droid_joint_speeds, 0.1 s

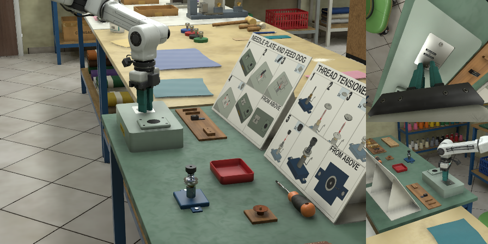R joints -54 76 109 102 -71 -75 -3, 736 0 76, 0 0 -100, 77 64 0, 17. Torso joints 560. Camera 412 -1817 638, 23 92 -32, 97 -24 -1

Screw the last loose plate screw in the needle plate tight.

[-0.12, -0.31, -0.27, 0.00, 0.22, -0.35, -2.09, 0.82, 0.000]
